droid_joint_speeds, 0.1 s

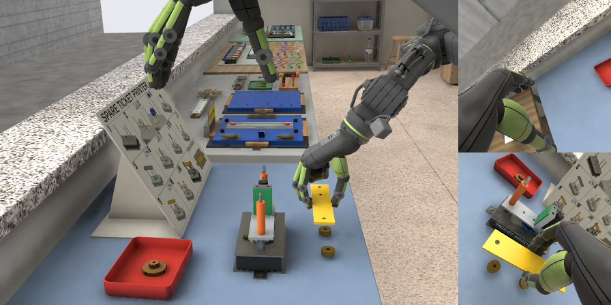R joints 99 80 -116 137 42 -64 74, 388 -291 97, 0 0 -100, 100 -6 0, 31, tips 15 23 124, 24 69 126, 7 69 125, -10 40 59, -21 40 53. L joints 111 20 -73 79 -107 98 -125, 550 66 410, 0 0 -100, -100 0 0, 96, tips 15 12 123, 21 -106 124, 4 -106 125, -13 -107 122, -28 -104 102. Torso joints 416. Base. Camera 503 619 513, 6 -94 -33, -100 -5 -3

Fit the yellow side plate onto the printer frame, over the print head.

[0.43, -0.37, 0.05, -0.46, 0.60, -0.03, -0.26, 0.83, 0.000, 0.000, 0.000, 0.000, 0.000, 0.000, 0.000, 0.000, 0.000, 0.000, 0.000, 0.000, 0.000, 0.000, 0.000, -0.04, 0.03, -0.01, 0.07, -0.02, -0.02, 0.04, 0.00, 0.000, 0.000, 0.000, 0.000, 0.000, 0.000, 0.000, 0.000, 0.000, 0.000, 0.000, 0.000, 0.000, 0.000, 0.000, 0.023, 0.000, 0.000, 0.00]
